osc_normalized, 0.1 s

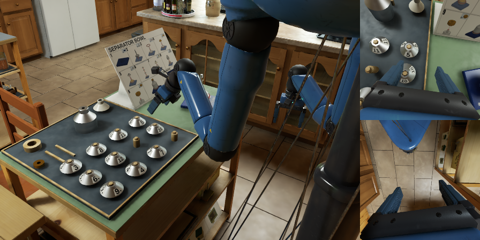R 360 -302 879, -2 1 -100, 75 66 -1, 94. L 552 229 989, 49 25 -83, 45 -89 0, 82. Base. Camera -429 647 1579, 75 -40 -53, -45 -89 2

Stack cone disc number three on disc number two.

[0.000, 0.000, 0.000, 0.000, 0.000, 0.000, -1.00, -0.042, 0.147, -0.008, 0.002, 0.002, 0.065, -0.74, 0.000, 0.000, 0.000]
